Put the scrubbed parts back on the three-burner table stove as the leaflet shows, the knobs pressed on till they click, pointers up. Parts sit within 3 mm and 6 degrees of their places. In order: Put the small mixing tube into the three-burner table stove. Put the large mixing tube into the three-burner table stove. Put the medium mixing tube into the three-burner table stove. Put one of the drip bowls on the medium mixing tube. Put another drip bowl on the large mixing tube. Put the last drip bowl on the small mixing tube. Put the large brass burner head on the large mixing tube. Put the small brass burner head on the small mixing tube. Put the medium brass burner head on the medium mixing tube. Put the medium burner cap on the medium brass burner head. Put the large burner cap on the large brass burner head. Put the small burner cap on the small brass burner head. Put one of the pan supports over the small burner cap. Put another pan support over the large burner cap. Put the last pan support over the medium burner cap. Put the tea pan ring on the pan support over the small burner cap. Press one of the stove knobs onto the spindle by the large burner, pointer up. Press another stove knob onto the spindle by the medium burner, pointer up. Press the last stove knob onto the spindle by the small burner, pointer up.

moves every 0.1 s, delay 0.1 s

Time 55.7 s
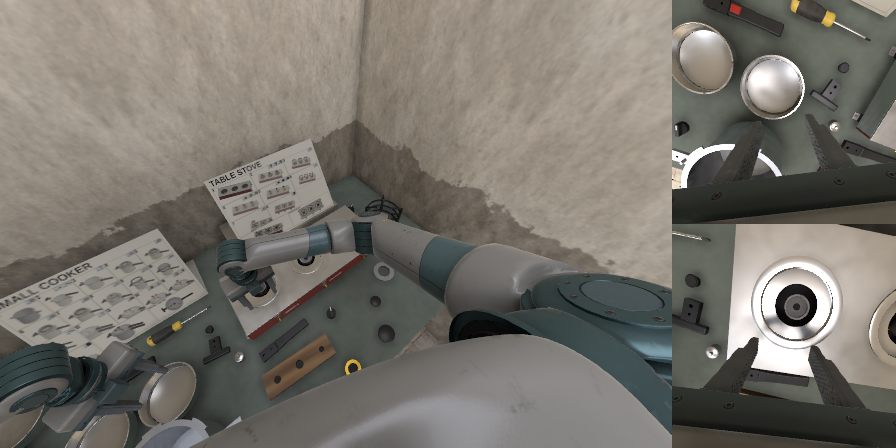C552 R444682310499600501575500566074e526617334 L391666255500600500536500593062e340566195

R537500436499494499500
R537503436499494499500
R536504437499493499500
R537507437500493500500
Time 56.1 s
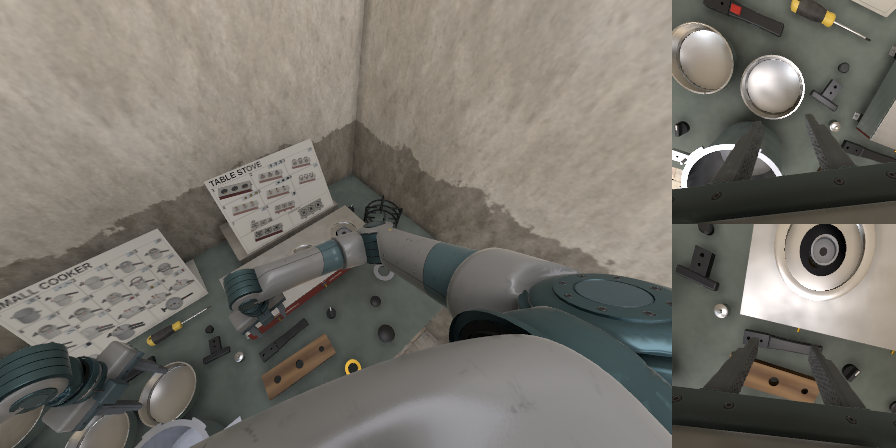C552 R455683291500600501570500571074e530624330 L391666255500600500536500593062e340566195

R536508437500493500500
R536511437500494500500e505523476
R535513437499494499500e503522474
R533516437499494499500e502523472
